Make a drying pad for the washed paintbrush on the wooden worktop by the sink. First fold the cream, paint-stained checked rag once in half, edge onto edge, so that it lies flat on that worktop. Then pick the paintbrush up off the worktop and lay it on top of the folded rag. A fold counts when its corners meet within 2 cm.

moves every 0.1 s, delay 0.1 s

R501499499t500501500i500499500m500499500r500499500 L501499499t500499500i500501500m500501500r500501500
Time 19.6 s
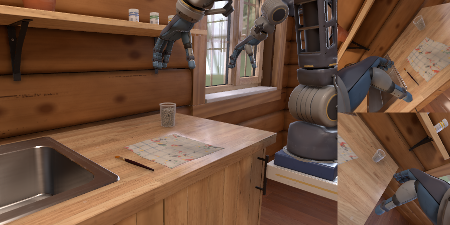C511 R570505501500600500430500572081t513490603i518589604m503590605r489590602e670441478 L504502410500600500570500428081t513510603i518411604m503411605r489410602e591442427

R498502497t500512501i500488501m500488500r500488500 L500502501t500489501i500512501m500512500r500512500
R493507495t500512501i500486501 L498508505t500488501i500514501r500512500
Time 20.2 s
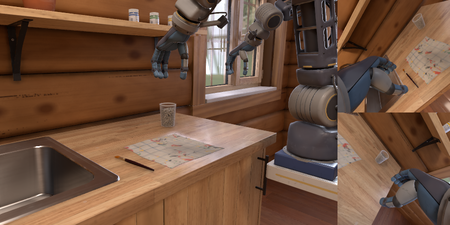C511 R563512496501600500431500572050t513508604i518569605m503571605r490572602e662440479 L502509414500600500569500427050t513492604i518431605m503429605r489428602e589443427

R467532478500501501500t500511500i500493500m500488500r500488500 L490536520500501500500t500492500i500507500m500509500r500509500
R466532478t501511498i500494499m500497499r500493500 L489536521t501488498i500506499m500503499r500507500
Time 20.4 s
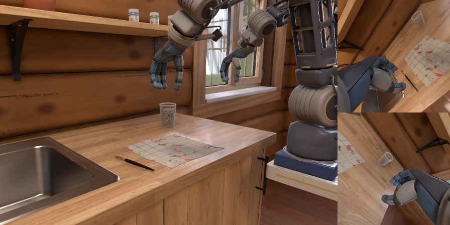C511 R556518492501600500431500573034t513516605i518562605m503564605r490565602e653440480 L500517419500600500569500427035t513485605i518438605m503436605r490435602e586443427

R466532479500501500500t500502500i500497500m500496500r500496500 L489536520500501501500t500497500i500503500m500505500r500505500
R467532478500501500500t501508498i500493499m500496499r500498500 L490535521t500498500i500502500
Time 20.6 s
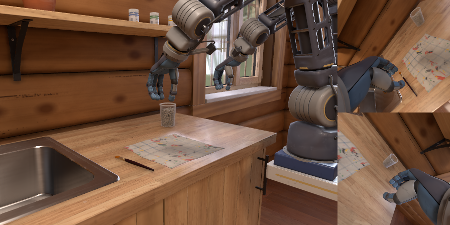C511 R548525487500600500432500573025t513522604i518559605m503561605r490559602e643441482 L497525423500600500568500427027t513479604i518441605m503438605r490440602e583444427

R467532478t502521493i499486496m500491498 L490535520500501500500t501487497i500509498m500505499
R467532479500501501500t500505499i500496499m500498499 L490536520t500501500i500501500m500501500
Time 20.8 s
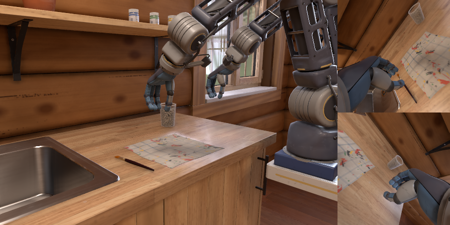C511 R541533483501600500433500574018t513525603i518555605m503557605r490558602e631444482 L494533428500600500568500426024t513479604i518442605m503442605r490441602e579446426

R468534480t499491503i500506502m500502501 L490536519501501500500t501489497i500507499m500504499
R471536481 L491536518t499506502i500496501m500499501
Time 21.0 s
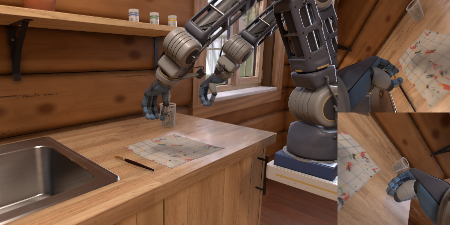C511 R534540478500600500433500574008t514533601i517550603m503555604r490558602e621448482 L492541432500600500567500426018t513474603i518446605m503443605r490442602e574448426

R475535483 L492534517
R479532486t500497500 L493530515
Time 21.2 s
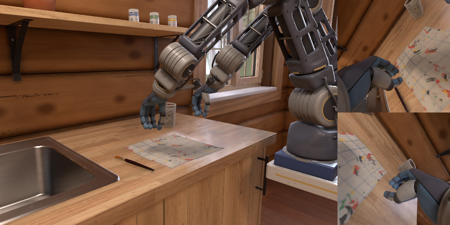C511 R527548475500600500433500574022t513523605i517557606m503557605r490558602e611453480 L490549436500600501567500426017t513474604i518446605m503443605r490442602e568450425

R484526490 L495524511
R490519493500501500500 L497517508
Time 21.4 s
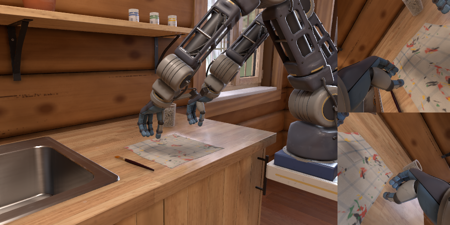C511 R523555472500600500433500574024t513521605i517558606m503558605r490558602e604458478 L488555439500600501567500426023t512478605i518443605m503442606r490442602e563453425

R494511496 L499510504
hold
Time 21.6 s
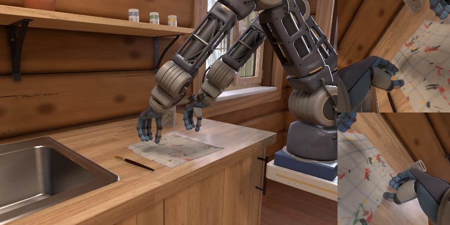C511 R521559471500600500434500575024t513521604i517558606m503558605r490558602e600461477 L487559441500600500567500426024t512478605i518443605m503442606r490442602e560455424

hold
hold
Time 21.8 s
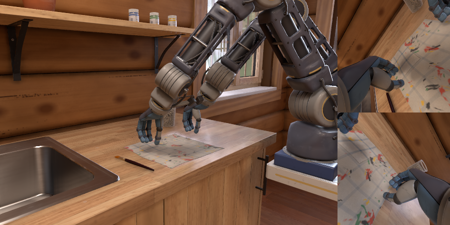C511 R520559470500600500434500575024t513521604i517558606m503558605r490558602e599462477 L487559441500600500567500426024t512479605i518443605m503442606r490442602e560455424

hold
R502499499
R502498499 L502498500
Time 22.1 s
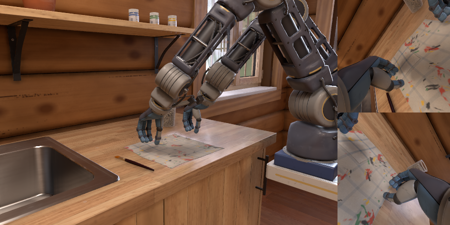C511 R520559470500600500434500575024t513521604i517558606m503558605r490558602e599462477 L487559441500600501567500426024t512479605i518443605m503442606r490442602e560455424

L502497500
R502498500
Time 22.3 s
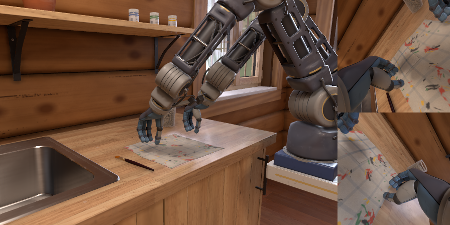C511 R521559470500600500434500575024t513521604i517558606m503558605r490558602e599462476 L487559441500600501567500426024t512479605i518443605m503442606r490442602e560455424

hold
hold
R500505502 L499505500t500502500i500498500m500499500r500499500
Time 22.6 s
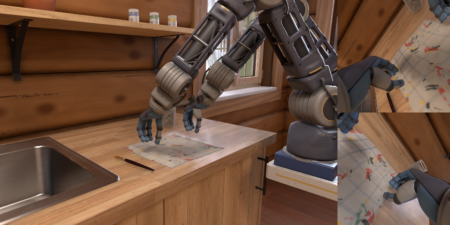C511 R521559470500600500434500575024t513521604i517558606m503558605r490558602e599461476 L487559441500600501567500426024t512479605i518443605m503442606r490442602e560455424

R500511503500499501500 L498511500499500500500
R500513503 L498513500
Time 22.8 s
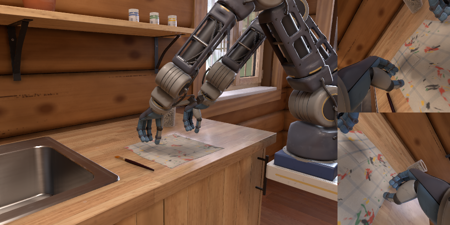C511 R521560471500600500434500575024t513521604i517558606m503558605r490558602e599462477 L487560441500600501567500426024t512479605i518442605m503442606r490442602e559456424

R501513503500499500500 L498513500
R501513502 L499513499500500501500
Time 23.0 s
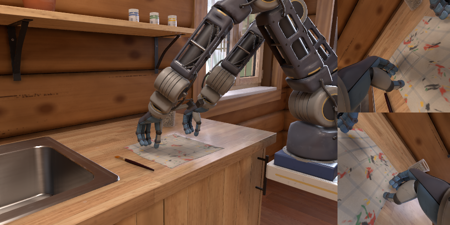C511 R520563471500600500433500574024t513521604i517558606m503558605r490558602e597463476 L486563441500600500567499426026t512480605i518441605m503441606r490441602e557457423

R501513500 L500513499
R501509500 L501509500
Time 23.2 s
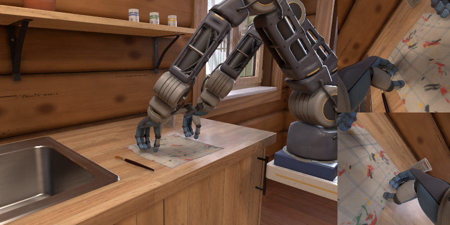C511 R520566472500600500433500574024t513521604i517558606m503558605r490558602e596464476 L486566441500600500567500425027t512480605i518441605m503441606r489441602e555459422

R501505500 L501505500
R501503500 L501502500
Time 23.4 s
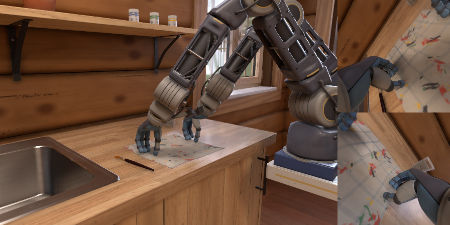C511 R520568472500600500433500574024t513521604i517558606m503558605r490558602e595465476 L486568441500600500567500425027t512480605i518441605m503441606r489441602e554460421

R501502499 L501502499
Lm500499500
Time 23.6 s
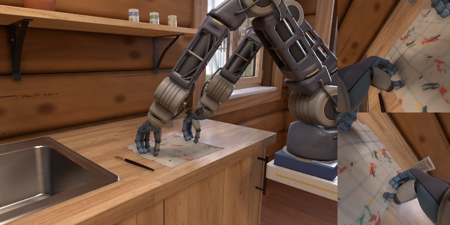C511 R520569472500600500433500574024t513521604i517558606m503558605r490558602e595466475 L486569441500600500567500425027t512480605i518441605m503441605r490441602e554460421

hold
Ri501500499
hold
Rt500505500i500495500m500496500r500494500 Lt500494500i500504500m500504500r500505500
Rt500504500i500497500 Lm500505500
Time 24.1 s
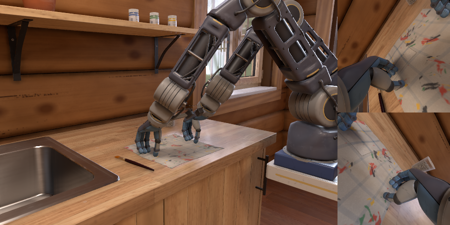C511 R520569472500600500433500574024t513521604i518557605m503557605r490558602e594466475 L486569441500600500567500425027t513480605i518441605m504441605r490441602e554460421

R501502500t500504500i500496500m500496500r500494500 Li500505500m500505500r500506500
Rt500504500i500495500m500496500r500494500 L502501500t500494500i500505500m500505500r500506500
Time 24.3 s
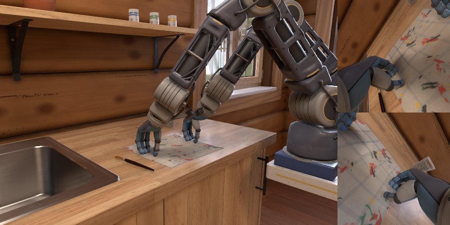C511 R520569472500600500433500574019t512523604i518555605m503555605r490554602e594466475 L486569441500600499567500426022t513478605i518443605m504444605r489444602e554460421

R501501500m500496500r500494500 Lt500494500i500505500m500505500r500506500
Rt500504500i500496500m500496500r500494500 Lt500494499i500505500m500505500r500506500
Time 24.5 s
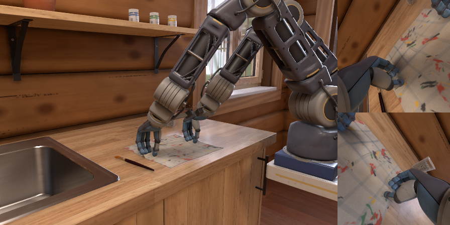C511 R520569472500600500433500574016t512524604i518553605m503553605r489550603e594466475 L486569441500600499567500426017t512476605i518446605m504447605r489448602e554460421

Rt500505500i500495500m500496500r500494500 Lt500493499i500505500m500505500r500506500
Rt500505500i500495500m500496500r500494500 L501501500t500493500i500505500m500505500r500506500
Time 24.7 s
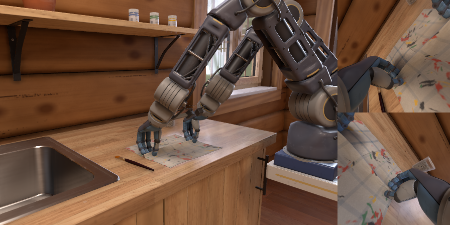C511 R520569472500600500433500574011t512526604i518550605m503550605r489546603e594466475 L486569441500600499567500426012t512474605i518449605m504450605r489452603e554460421

Rt500505500i500495500m500496500r500494499 Li500505500m500505500r500506500
Rt500505500i500495500m500496500r500495499 Lt500495500i500505500m500505500r500506499
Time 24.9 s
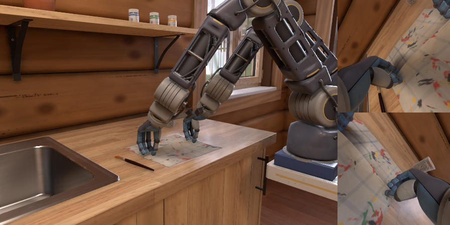C511 R520569472500600500433500574006t512529605i518547605m503547605r489543603e594466475 L486569441500600500567500425005t512470605i518452605m504453605r489455603e554460421

Rt500505500i500495499m500496500 Lt500493500i500506500m500505500r500505499
Rt500506500i500494499m500496501 L501502500t500492499i500506499m500506500
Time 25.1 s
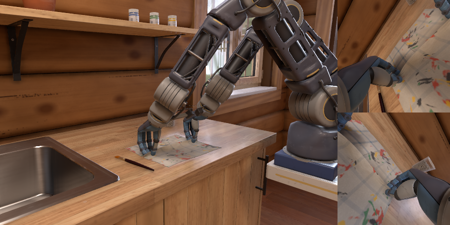C511 R520569472500600500433500574001t512531605i518545606m503545605r489539602e594466475 L486568441500600500567500426000t512468605i518455606m504456606r489459602e554460421

Ri500494498m500495500 Lt500495498m500504499
R502501500t500502499m500494499 L501502499t501486497i499507498m500505498
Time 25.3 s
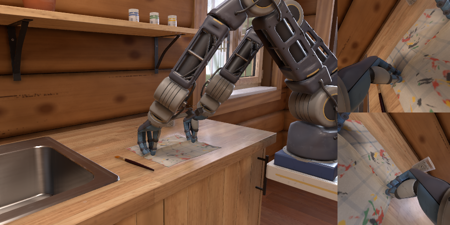C511 R520569472500600500433500574000t512532605i518544606m503543606r489538602e594466475 L486568441499600500567500425000t512468606i518456606m503457607r489462602e554460421

Rt501511497m500497499 Lt502480494i499510496m500506497
Rt502517494i498493497m501497497 L502501499t502476492i498512495m501507496
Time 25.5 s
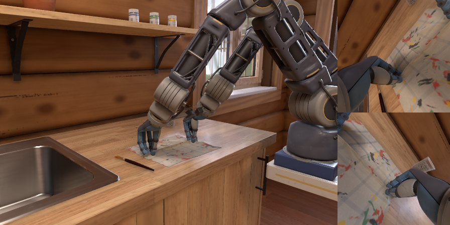C511 R520568472500600500433500574000t512531606i519542606m503542606r489538602e595466475 L486568441499600500567500425000t512469606i518457606m503458606r489462602e554460421

R502502500t502521492i498491496m501496497 Li498512495
L501501499
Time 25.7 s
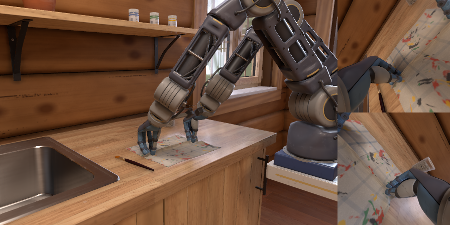C511 R520569472500600500433500574000t512532606i518543606m503542606r489538602e595466475 L486568441500600500567500425000t512467606i518456606m503458606r489462602e554460421

Rt502519493i499490496 Lm500507497
hold
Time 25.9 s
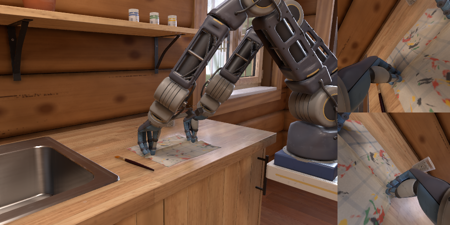C511 R520569472500600500433500574000t512533605i518543606m504542605r489538602e595466475 L486568441500600500567500425000t512467606i517456606m504458606r489462602e554460421

hold
hold
R502494500 L501494499
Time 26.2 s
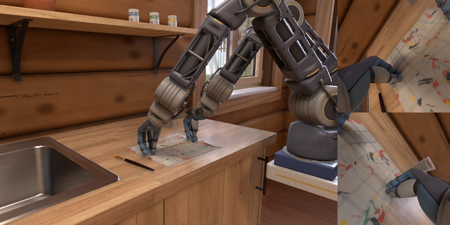C511 R520569472500600500433500574000t512533605i519543606m504542606r489538602e595466475 L486568441500600500567500425000t512467606i518456606m503459606r489462602e554460421

R502485500 L501486499
R501477500 L501478499
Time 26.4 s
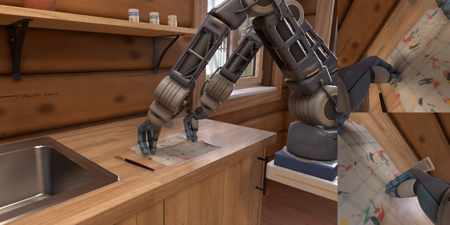C511 R520567472500600500433500574000t512533605i519543606m504542606r489538602e595465476 L486567441500600500567500425000t512467606i518456606m503459607r489462602e554460421

R502476500 L501476499
R502484500 L501484499
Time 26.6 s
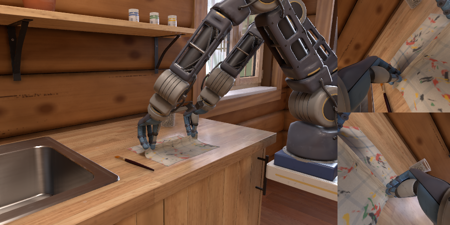C511 R520562472500600500433500574000t512533605i519543606m504542606r489538602e597463476 L486562441500600500567500425000t512467606i518456606m503459607r489462602e557458423

hold
L501498500
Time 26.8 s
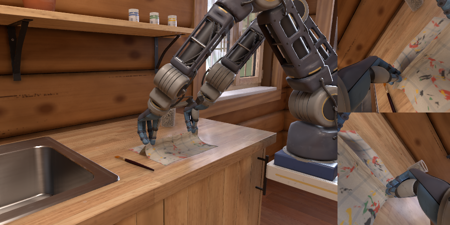C511 R520560472500600500433500574000t512533605i519543606m504542606r489538602e599462477 L486560441500600500567500426000t512467606i518456606m503459607r489462602e559456424

hold
R501498500 L500497499
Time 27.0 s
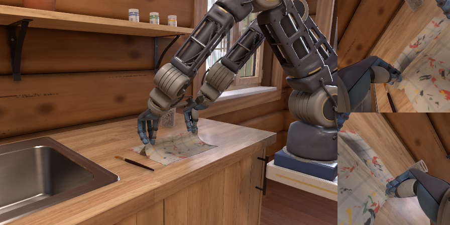C511 R520560472500600500433500574000t512533605i519543606m504542606r489538602e599462477 L486559441500600500567500426000t512467606i518456606m503459607r489462602e559456424

R501490496 L500490496501500499500
R501480492 L500480492
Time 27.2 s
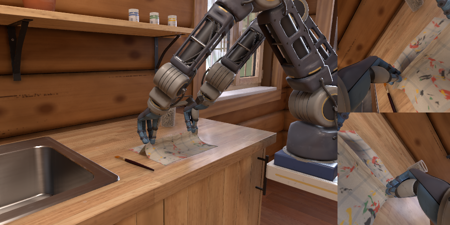C511 R520559472500600500433500574000t512533605i519543606m504542606r489538602e599462477 L486559441500600500567500426000t512467606i518456606m503459607r489462602e559456424

R500471487 L500471487
R500465484 L500465483
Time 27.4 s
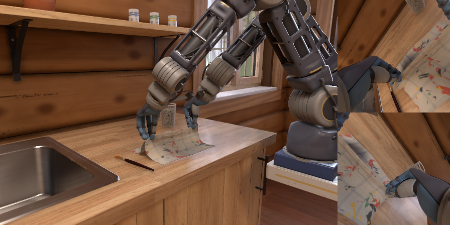C511 R520554470500600500433500574000t512533605i519543606m504542606r489538602e601460477 L486554439501600501567500426000t512467606i518456606m503459607r489462602e561455425

R500463482 L500463481
R500465481 L500465481
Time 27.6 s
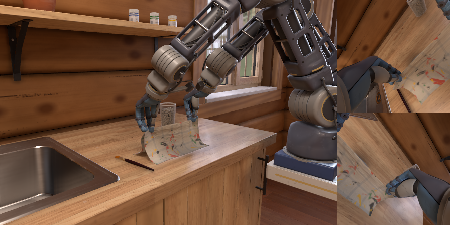C511 R520546466500600500433500574000t512533605i519543606m504542606r489538602e603458476 L485546435501600501567500426000t512467606i518456606m503459607r489462602e564453425

R500470484 L500469484
R501475488 L499475488
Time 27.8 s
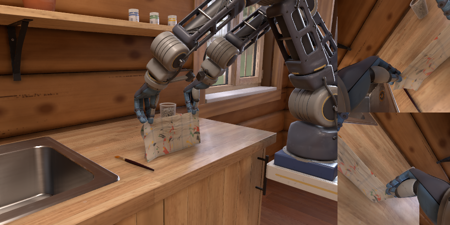C511 R519539462500600500433500574000t512533605i519543606m504542606r489538602e605457475 L485539431501600501567500426000t512467606i518456606m503459607r489462602e567451425

R499485495 L498485495
R497496503 L496496502
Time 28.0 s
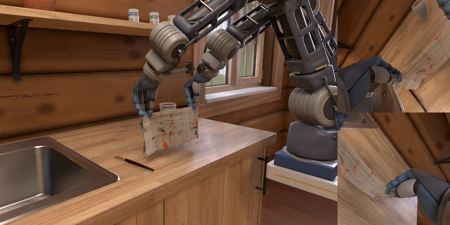C511 R519535460500600500433500574000t512533605i519543606m504542606r489538602e606456475 L485535429501600501567500426000t512467606i518456606m503459607r489462602e569450425

R492507511 L492507510
R487514516 L488515515
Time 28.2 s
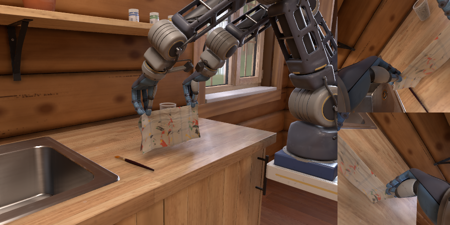C511 R518535461500600500433500574000t512533605i519543606m504542606r489538602e606456475 L484535430501600500567500425000t512467606i518456606m503459607r489462602e568450425

R483519520 L483519520
R480521523 L480521523
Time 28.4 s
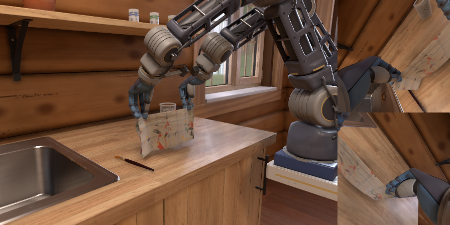C511 R515539465500600500433500574000t512533605i519543606m504542606r489538602e603458476 L480539434501600501567500426000t512467606i518456606m503459607r489462602e565452426

R479522527 L478521526
R478522527 L477521527
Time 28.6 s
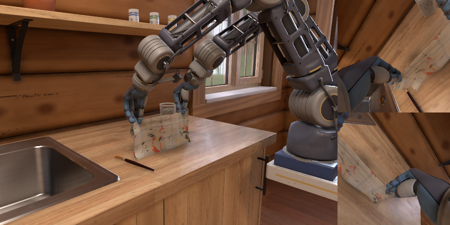C511 R510544470500600500433500574000t512533605i519543606m504542606r489538602e600461477 L476544439501600500567500426000t512467606i518456606m503459607r489462602e561454427

R477522527 L477522527
R476523528e478522513 L477523527
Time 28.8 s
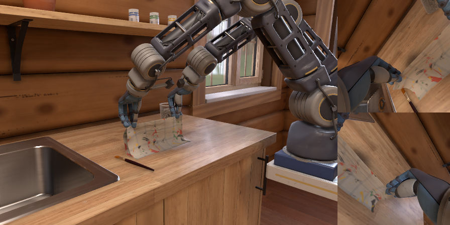C511 R505548476500600500433500574000t512533605i519543606m504542606r489538602e595465479 L470548445501600500567500425000t512467606i518456606m503459607r489462602e555458428

R477523528501500500500e478524514 L477523527
R478523527 L477522526
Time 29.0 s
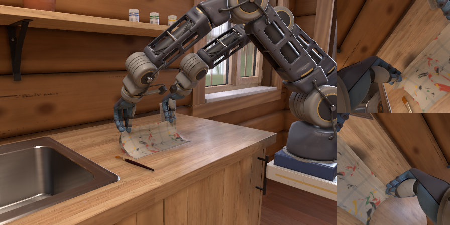C511 R499554482500600500433500574000t512533605i519543606m504542606r489538602e591469482 L465554451501600500567500425000t512467606i518456606m503459607r489462602e550462430

R479521525 L479521524
R481519523 L481519523
